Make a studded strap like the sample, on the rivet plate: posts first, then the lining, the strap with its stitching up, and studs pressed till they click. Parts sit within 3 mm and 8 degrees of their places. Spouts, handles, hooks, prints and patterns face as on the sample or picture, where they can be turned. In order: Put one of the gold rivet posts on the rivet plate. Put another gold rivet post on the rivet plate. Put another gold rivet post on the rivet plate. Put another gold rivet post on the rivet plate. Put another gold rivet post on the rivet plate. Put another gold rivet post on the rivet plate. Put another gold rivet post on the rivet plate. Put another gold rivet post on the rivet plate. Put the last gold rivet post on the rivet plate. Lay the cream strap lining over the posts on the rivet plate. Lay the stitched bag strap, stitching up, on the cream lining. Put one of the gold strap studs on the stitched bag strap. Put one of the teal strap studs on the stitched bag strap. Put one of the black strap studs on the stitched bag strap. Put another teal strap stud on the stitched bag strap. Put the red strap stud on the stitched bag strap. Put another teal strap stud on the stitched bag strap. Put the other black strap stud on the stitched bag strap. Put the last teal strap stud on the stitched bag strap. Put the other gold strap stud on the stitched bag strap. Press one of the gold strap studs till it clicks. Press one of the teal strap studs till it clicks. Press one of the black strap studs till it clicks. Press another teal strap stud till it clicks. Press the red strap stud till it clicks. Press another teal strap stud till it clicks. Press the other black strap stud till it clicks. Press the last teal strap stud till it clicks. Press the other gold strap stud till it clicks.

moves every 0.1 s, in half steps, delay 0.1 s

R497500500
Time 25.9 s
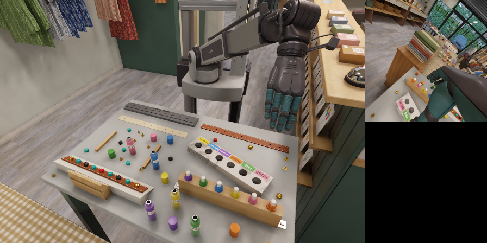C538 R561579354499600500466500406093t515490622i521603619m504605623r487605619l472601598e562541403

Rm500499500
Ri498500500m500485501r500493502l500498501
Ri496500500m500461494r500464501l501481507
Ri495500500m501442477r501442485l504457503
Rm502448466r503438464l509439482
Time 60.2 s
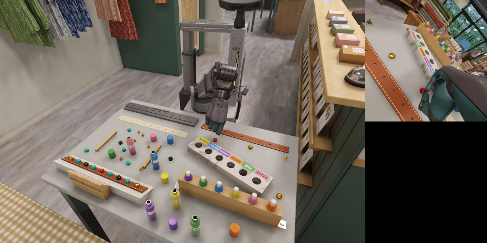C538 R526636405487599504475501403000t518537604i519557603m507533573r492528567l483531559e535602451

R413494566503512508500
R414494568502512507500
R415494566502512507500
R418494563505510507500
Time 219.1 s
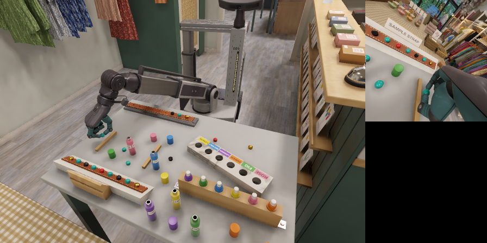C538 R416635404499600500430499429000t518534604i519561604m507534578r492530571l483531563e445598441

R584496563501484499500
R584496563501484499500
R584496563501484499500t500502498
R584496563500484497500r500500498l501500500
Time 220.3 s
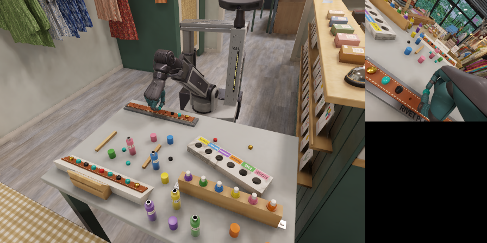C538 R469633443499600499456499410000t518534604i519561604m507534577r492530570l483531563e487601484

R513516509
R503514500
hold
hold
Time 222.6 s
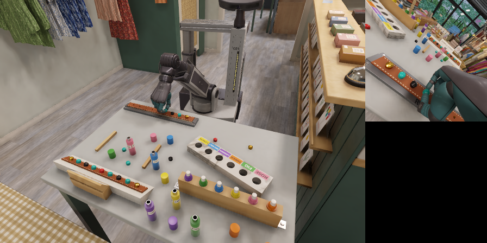C538 R474638444500600500457500410000t518534604i519561604m507534578r492529571l482531563e492606486

R499506499
R499504499
hold
hold
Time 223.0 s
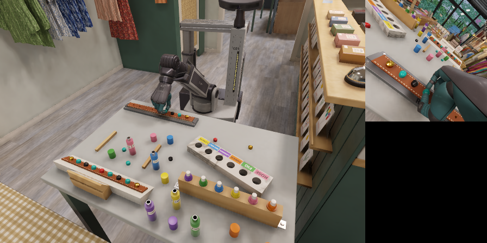C538 R474640444500600500457500410000t518534604i519561604m507534578r492529571l482531563e492607486

hold
Rt499500500i500499500
Rt500500499i500500499
Rt500499500i500501500
hold
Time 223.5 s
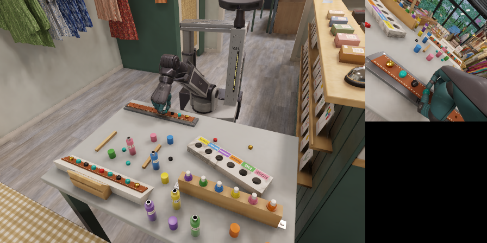C538 R474640444500600500457500410000t518534604i518562604m507534578r492529571l482531563e492607486

Rt500498500i500501500
Ri500501500
Rt500496500i499504501
hold
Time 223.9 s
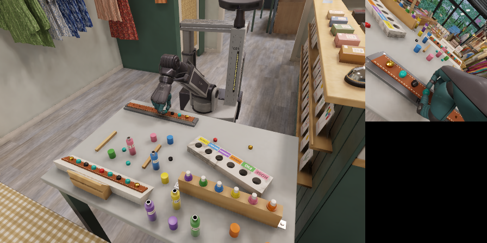C538 R474640444500600500457500410001t518532603i518563604m507534578r492529571l482531563e492607486

Rm500501503r500501503l500500502
Rm500501505
R499490499m500502507r500500504l500501502
R499472499r500501503l500501502
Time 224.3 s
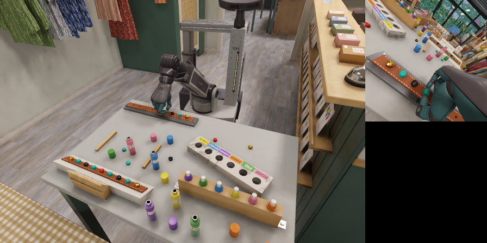C538 R474639444500600500457500410006t518529604i518566605m507534581r492530573l482531565e492607486

R509462490500496500500r500501503l500501502
R527464473500490503500m499501502r500501503l500501505
R542476460499482507500
R552490452499472510500
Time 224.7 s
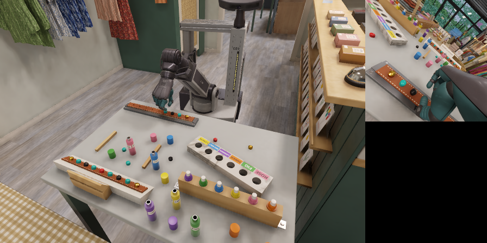C538 R478632440498600500462499407007t518529604i518567605m506536586r492531577l482532568e494601484

R557500449499466513500
R557504449499466513500
R557504449498466511500
R557504449498464511500
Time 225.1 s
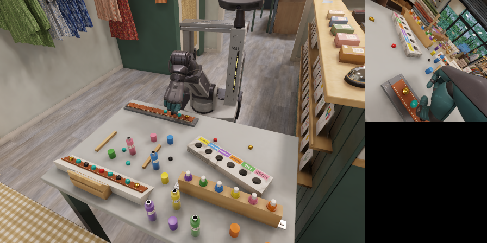C538 R490632429488599498486496401007t518529604i518567605m506536586r492531578l482532570e501600476

R557504449498464511500
R556504448498464511500
R556502448498464511500
R556504451498466511500
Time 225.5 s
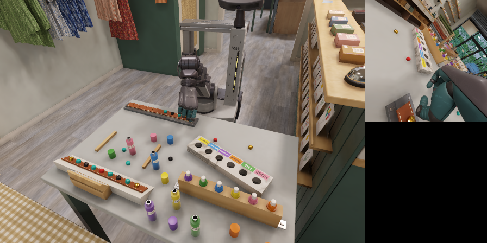C538 R502632418480598493513495401007t518529604i518567605m506536586r492531578l482532570e509601468

R557504449498466511500
R556504451498464511500
R552504452498466511500
R548504457498470511500
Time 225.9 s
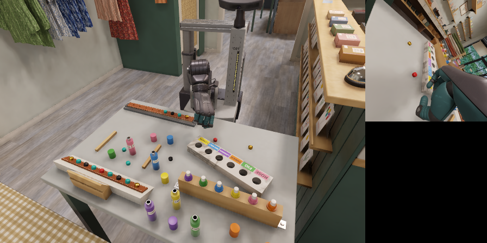C538 R515633407473595486539497408007t518529604i518567605m506536586r492531578l482532570e516601458

R543506461499474510500
R537512466499478507500
R523516478499484504500
R509518490
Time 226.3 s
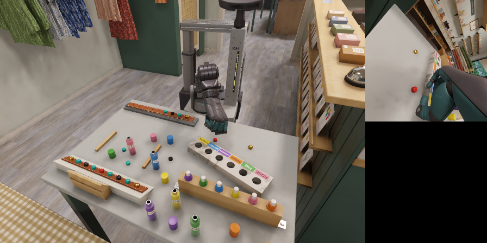C538 R524635398469593480555500417007t518529604i518567605m506536586r492531578l482532570e522601450

R500514497
hold
R497502500
hold
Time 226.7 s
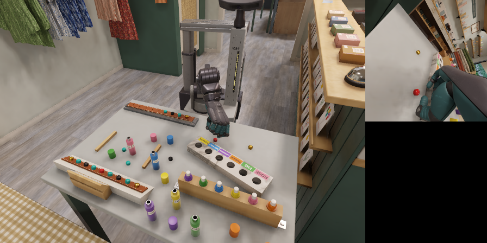C538 R525637398469593479557500418007t518529604i518567605m506536586r492531578l482532570e523604449

hold
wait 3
R500512500
R500524500
R500530500
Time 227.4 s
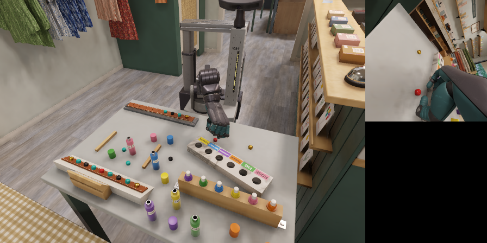C538 R525639398469593479557500418007t518529604i518567605m506536586r492531578l482532570e523605450

R500530500
R499524499
R499514499
R499508499
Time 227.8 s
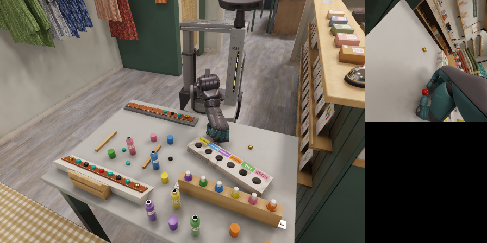C538 R525644398469593479557500418007t518529604i518566605m506536586r492531578l482532570e523610450

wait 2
Rt499503500i500497500
Rt500505500i501496500
hold
Rt500503500i500496500
